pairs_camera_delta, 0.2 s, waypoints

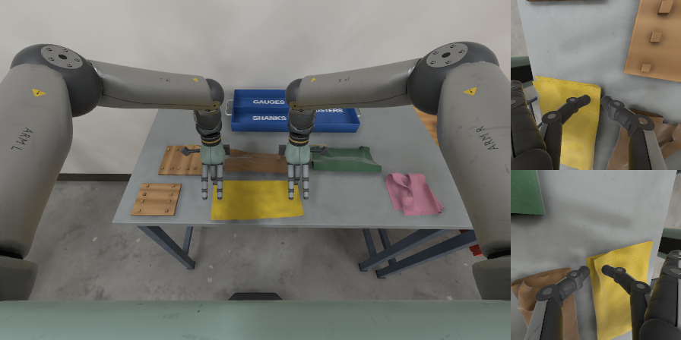R 132 27 752, 1 77 63, 1 63 -77, 17, tips 0 -18 145, 23 101 131, 0 16 146, -23 102 130. L -133 27 753, 0 77 63, 0 -63 77, 15, tips 0 17 145, 23 -101 130, 0 -16 147, -23 -102 129. Base. Head 0 54. Camera 664, 0 -58 -82

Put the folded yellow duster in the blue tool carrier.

R: position x=+0 y=-1 z=+1 rotation rx=+1.4 ry=+0.0 rz=+0.0 grip=+8 thumb thumb_x=+0 thumb_y=-5 thumb_z=+0 index index_x=+0 index_y=+2 index_z=-2 middle middle_x=+0 middle_y=+5 middle_z=+0 ring ring_x=+0 ring_y=+1 ring_z=-1 | L: position x=+0 y=-1 z=+1 rotation rx=+1.4 ry=+0.0 rz=+0.0 grip=+7 thumb thumb_x=+0 thumb_y=+5 thumb_z=+0 index index_x=+0 index_y=-1 index_z=-1 middle middle_x=+0 middle_y=-5 middle_z=+0 ring ring_x=+0 ring_y=+0 ring_z=+0 | base forward=+0 left=+0 turn_left=+0.0 | head pan=-0.1 tilt=+0.0
